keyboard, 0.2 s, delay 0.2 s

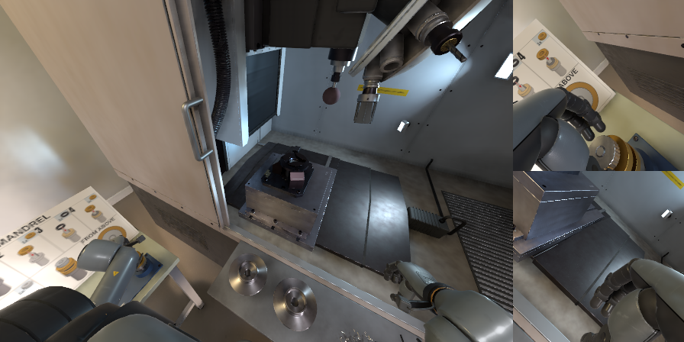R 383 556 158, 1 100 1, 34 -1 94, 30, tips 17 23 124, 26 70 125, 6 70 124, -15 71 121. L -479 658 290, 1 100 1, 72 0 -69, 48, tips 17 -15 124, 26 -79 125, 6 -79 125, -13 -40 66. Base. Head 20 40. Camera 795, 0 64 77, 100 0 0

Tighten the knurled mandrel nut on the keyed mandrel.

L> r1 q23 x14 thumb 0 -2 0 index 0 4 0 middle 0 3 0
